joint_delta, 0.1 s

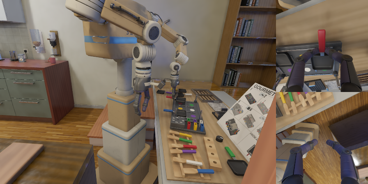R joints 88 44 -110 112 -71 -10 -117, 330 -295 228, 0 0 -100, 7 -100 0, 23, tips 0 -20 146, 0 20 146. L joints 54 41 -102 103 -57 -37 69, 269 273 83, 6 1 -100, -27 96 0, 11, tips 0 15 144, 0 -13 145. Torso joints 750. Base. Camera 611 -760 515, -51 78 -35, 83 55 3

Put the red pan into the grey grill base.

R500500500500500500500499t500501499i500500499 L490494504484507498513489t500479490i500531483 B500500500
